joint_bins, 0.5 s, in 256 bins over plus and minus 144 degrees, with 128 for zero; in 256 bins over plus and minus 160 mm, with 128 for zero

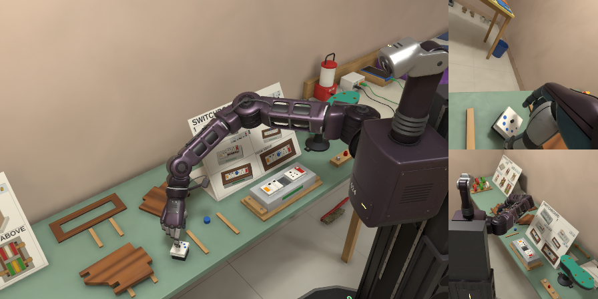R joints 90 34 -115 68 135 -42 -60, 579 -113 861, -1 0 -100, 31 95 0, 37, tips 13 5 105, 12 73 105, 5 36 62, -8 34 55, -18 33 50. Torso joints 639. Base. Camera 536 626 1713, -10 -79 -60, -99 14 -2

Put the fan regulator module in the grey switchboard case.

127 126 126 125 131 130 127 117 128 128 128 128 128 128 128 128 128 128 128 128 128 128 128 128 128 128 128
